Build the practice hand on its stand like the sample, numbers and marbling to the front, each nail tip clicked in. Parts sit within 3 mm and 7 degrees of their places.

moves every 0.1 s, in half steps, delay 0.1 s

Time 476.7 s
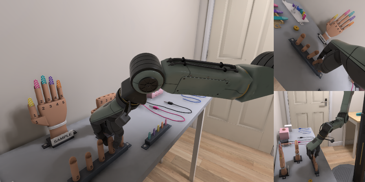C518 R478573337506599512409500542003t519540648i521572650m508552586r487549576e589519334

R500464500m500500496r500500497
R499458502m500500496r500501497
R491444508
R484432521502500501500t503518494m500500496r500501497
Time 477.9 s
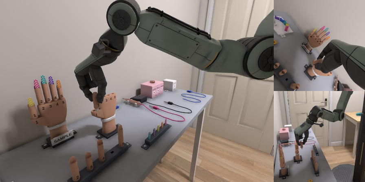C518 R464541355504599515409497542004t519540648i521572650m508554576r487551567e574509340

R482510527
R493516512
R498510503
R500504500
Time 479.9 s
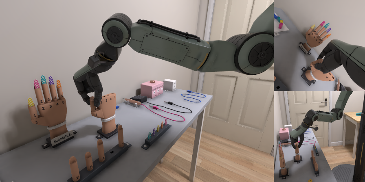C518 R460548361503599515410496543004t519540648i521573650m508554576r487552567e572507342

Ri500501500
hold
Rt500499500i499501500
Rt500498500i500501500
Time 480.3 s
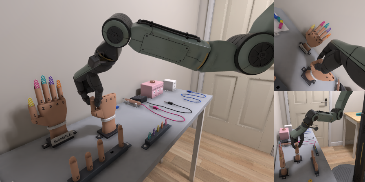C518 R460548361503599515410496543007t519538649i521574650m508554576r487552567e572507342

Rt500497500i500503500
hold
Rt500498500m500498504r500498504
Ri499500500m500497505r500499506
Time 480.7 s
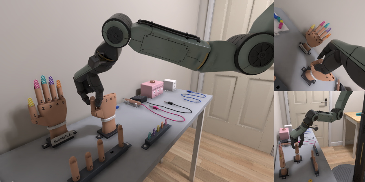C518 R460548361503599515410496543011t519536649i521577650m508554576r487551568e572507342

R500488500t500497500i499502500m500499509r500499506
R500470500r500499507
R500452500m500500505r500499506
R506442499t500501500i500498500m500501505r500499505
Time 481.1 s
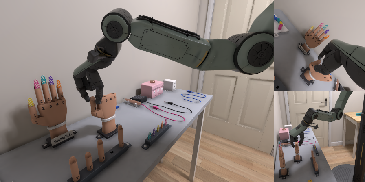C518 R460544361503599515410496543014t519533649i520579650m508552585r487549576e572507342

R526450495t501505500i501495500
R556468489501500498500t501505500i501495500
R582488487t500502499i500497499
R595502487t500499500i500499500
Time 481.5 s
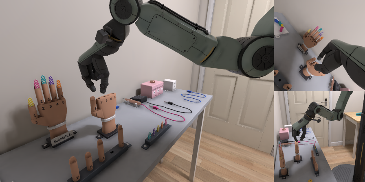C518 R468535359502599515410496543008t520537649i521575650m508553590r487549580e574509342

R596518492499506502500t500499500i500499500
R593532500498514503500t501505499i501495499m500500499r500500499
R590546507498522506500t501511498i502490497m500499496r500500496
R584554511497526508500t501513497i502488496
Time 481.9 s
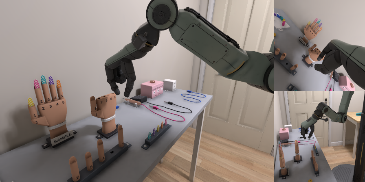C518 R489539359500599514413493549004t520539648i522571649m508553589r487549579e592520341

R582560514497528508500t499496501i499505501m499500500r500500499
R580562517497528510500t499493502i498509503m499500503r500500503
R578564516497528510500
R578564516497528508500
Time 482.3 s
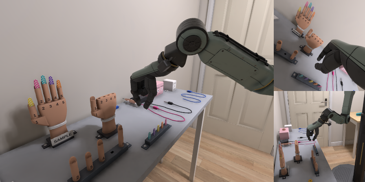C518 R506552362495599512426488566003t519540648i521572650m508552589r487549578e613528340

R565564514497524508500
R547564510498518506500
R528562506500510503500
R512558501t500501500i500499500
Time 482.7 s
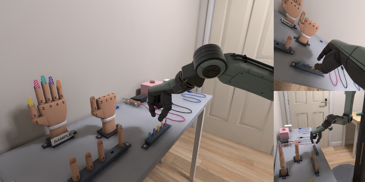C518 R519566365491599511439486578005t519539649i521573650m508552589r487549579e629531341

R503546500t500504500i500496500
R500532500t500505500i501495500
R500516500t500505500i501495500
Rt500504500i501495500
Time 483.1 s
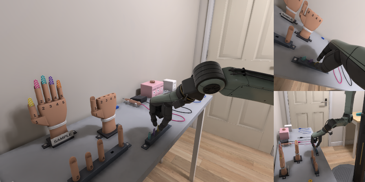C518 R520575365491599511439486578000t519543649i522569650m507552589r487549579e632531341

Rt500504500i500495500
Rt500504500i500495500
Rt500502500
Rt500504499i501495498
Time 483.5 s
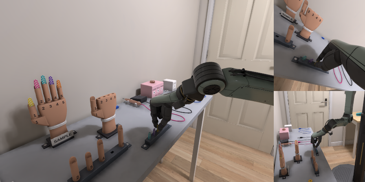C518 R520575365491599511439486578000t519546649i522565651m507552589r487549579e632531341

Rt501509497i502490496m501500497r500500497
R500490500t501513495i502487495m501500496
R500476500m500500496r500500496
R496458499t501513495i502486495m500500496r500500497
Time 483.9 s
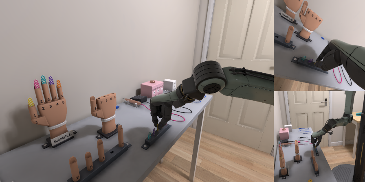C518 R520574365491599511439486578000t519547648i522564650m508552586r487549577e632531341

R491444498t502513496m500500496r500500497
R472434494m500500496r500500497
R447432490m500500496r500501497
R428436486m500500496r500501497
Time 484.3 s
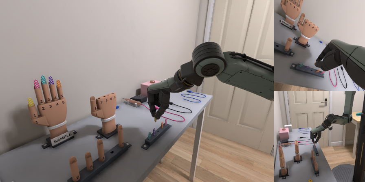C518 R515561364491599511439486578000t519547648i522563650m508552581r487549573e628531341

R419442484
R418444483m500501497r500501497
R418442483
R420442483
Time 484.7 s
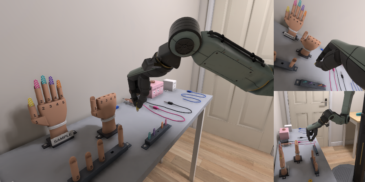C518 R498548360492599511439486578000t519547648i522563650m508553577r487550569e608527339

R420442483m500501499r500501499
R418446486
R418450489
R427460498
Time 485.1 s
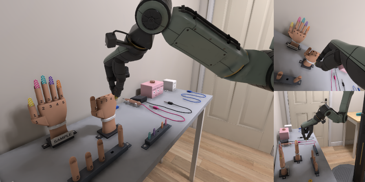C518 R479536357492599511439486578000t519547648i522563650m508554575r487551568e588518337

R435472506
R441486516
R446496522
R463508520
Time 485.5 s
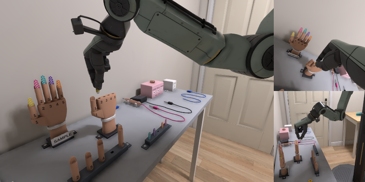C518 R465531358492599511439486578000t519547648i522563650m508554575r487551568e573508336

R480518513
R494516505
hold
hold
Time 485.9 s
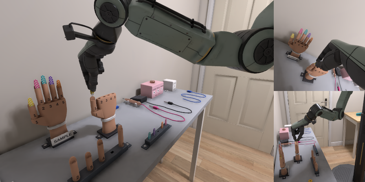C518 R461533360492599511439486578000t519547648i522563650m508554575r487551568e570505337

hold
hold
R502504501
R502508501
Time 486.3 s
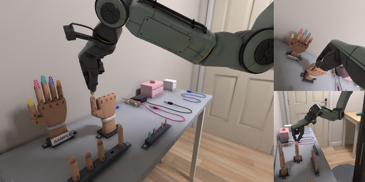C518 R461533360491599511439486578000t519547648i522563650m508554575r487551568e570506337

R503510500
R501510498
R499510502
R498510503
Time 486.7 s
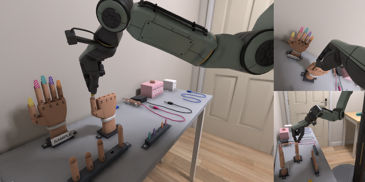C518 R461536360491599511439486578000t519547648i522563650m508554575r487551568e571506337

R496510502
R497510500501500498500
R497508498
R496508495504500498500
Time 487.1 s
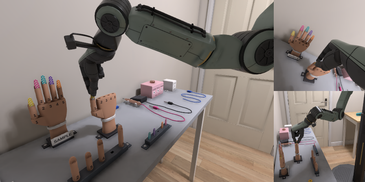C518 R460538361492599512439486578000t519547648i522563650m508554575r487551568e570506338

R496508495505500496500
R498508496504500495500
R500510497502500497500
hold
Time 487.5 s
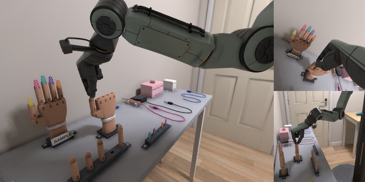C518 R460539360494599514439485577000t519548648i522563650m508554575r487551568e569505336

R500508500
hold
hold
Rt503516494i503483494m500500501
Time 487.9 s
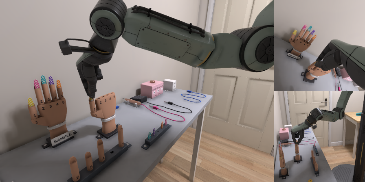C518 R459539360494599515439485577000t519548648i522563650m508554575r487551568e569504336

R501510498t504524490i504476489
R503516500t504525489i505474488
R502518501t504525489i504474488
R502520501
R502518501
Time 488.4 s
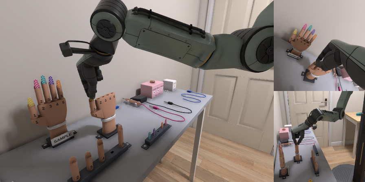C518 R460540359494599515439485577000t519548648i523563650m508554576r487551568e569505336

R503522500500502497500
hold
hold
R503520502498500499500
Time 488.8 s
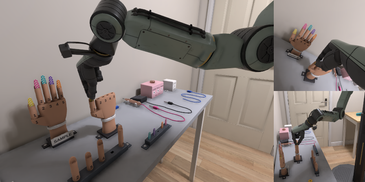C518 R460540359494599515439484578000t519549648i523563650m508554576r487551568e569504336

R505508506496500502500t505523491i504476489m500500499
R508498509492500504500t504517494i503482493
R507496508t501506498i501494498m501500500
Rt499500500i499500500m500500501
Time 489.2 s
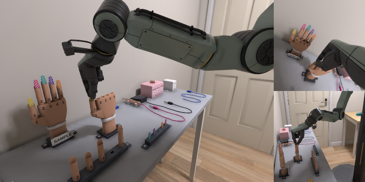C518 R460540360492599512440485578000t520548648i524563650m508554576r487551568e571506337

Ri498501500
Rt500500499
Rt500500499i500501499
Rt501498499i500503499
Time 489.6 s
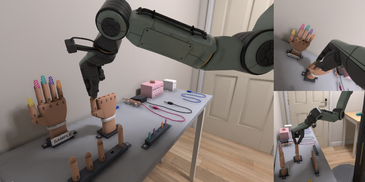C518 R461540360492599511440486578000t519546648i523565651m508554577r487551568e571506337

R500500500499500502500t501494500i499508499m500499504r500499503
Rt501492500i498509499m500499506r500498507
Rt500495501i498505500m500499504r500497508
R500496500t500497501i499503501m500498505r500499507
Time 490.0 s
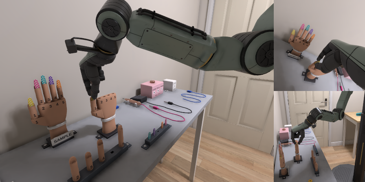C518 R461540360491599511440486579000t520542648i522570650m508553579r487551570e571507337

R500482500t500495501i499505501m500499505r500499505
R501464498t500494500i499506500m500499505r500500503
R510458477m500500503
R519462452m500500503r500500501
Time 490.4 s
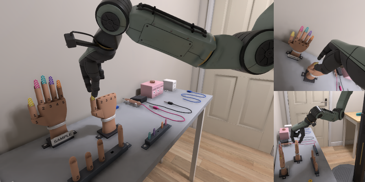C518 R461536360491599511440486579011t519535649i521578650m508552586r487548579e571506337

R525480426m500501502
R527502408
R515526404498494496500
R500544407495488494500
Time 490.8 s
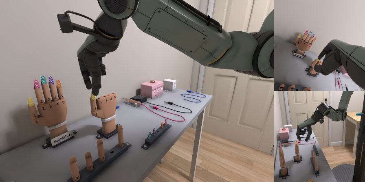C518 R466531345491599511440486578014t519533648i520580650m508552589r487548580e573507331

R484558418492484491500
R476568425490482490500
R472572431489480492500
R472574437490482493500
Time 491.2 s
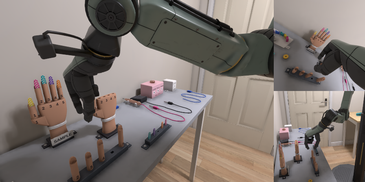C518 R464543326496600506431493572015t519533648i520580650m508552589r487548580e572506325

R479574452494488495500
R486572469496492499500
R492568487
R498560499t500501500i500499500
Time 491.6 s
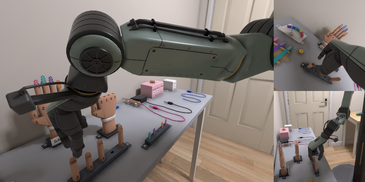C518 R459560315501600501424500565015t519533648i520580650m508552589r487548580e568501321

R500546503t500505500i500495500
R500530503
R499514502t500504500i501495500
Rt500503500i501495500
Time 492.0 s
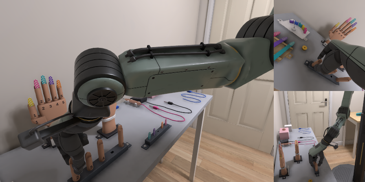C518 R459570315500600500423500564009t519536648i521576650m508552589r487548580e567500321

Rt500503500i501495500
Rt500504500i500495500
Rt500503499i500496499
Rt501510497i502490496m500500497r500500497
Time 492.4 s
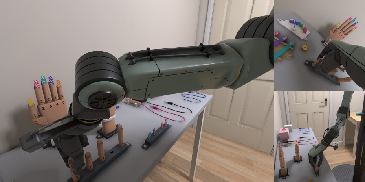C518 R459571315500600500423500564005t520538649i521572651m508552589r487548580e567500321

R502498501t502517494i503484493m500499496r500500496
R500486500t502518494i503483494m500500496
R500474500t502518494m500500496r500500496
R500462500m500500496
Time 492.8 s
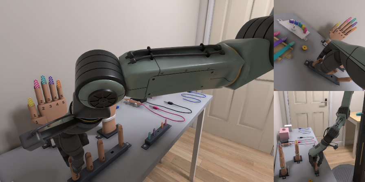C518 R459570315500600500423500564002t520540648i522571649m508552586r487548576e567501321

R504454505m500500496r500500497
R510442523m500500496r500501497
R518436546
R525438566500500500500i502482494m500500496r500501497
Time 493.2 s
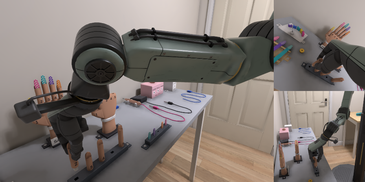C518 R460559317500600500424499564002t520540648i522571650m508552581r487549572e569503323

R531444578502500501500
R531448581m500501498r500501498
R531448581
R530446583503500500500i503482493m500501499r500502498
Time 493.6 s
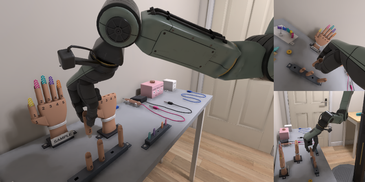C518 R466547333498600501423498564002t520540648i521571650m508553577r487550569e575509330

R530448583
R529448582502500501500
R523452580
R504460571502500501500
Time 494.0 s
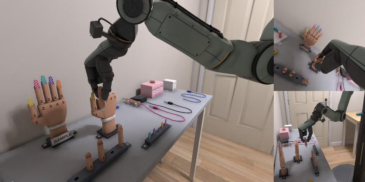C518 R472535351497600502423497564003t520540648i521571650m508554576r487552567e579512338

R483472562
R464486545
R454500528
R465510516
